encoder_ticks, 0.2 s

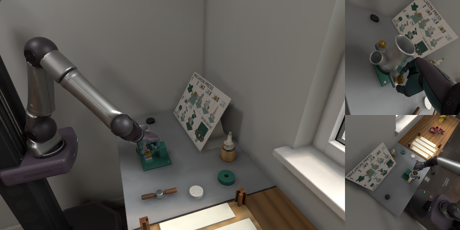R joints 32 24 -3 108 53 47 -108, 474 -154 102, 0 -1 -100, 81 58 0, 19, tips 13 23 125, 18 69 126, 6 44 72, -10 41 64, -22 40 58. Torso joints 613. Base. Camera 403 -882 700, 22 84 -50, 96 -28 -5
2417,2327,2011,3279,2650,2584,814,19,13,23,125,18,69,126,6,44,72,-10,41,64,-22,40,58,613,0,0,2048

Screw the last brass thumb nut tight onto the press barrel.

2417,2327,2011,3279,2650,2584,814,11,-3,30,125,32,62,126,6,44,71,-10,41,64,-22,40,58,613,0,0,2048
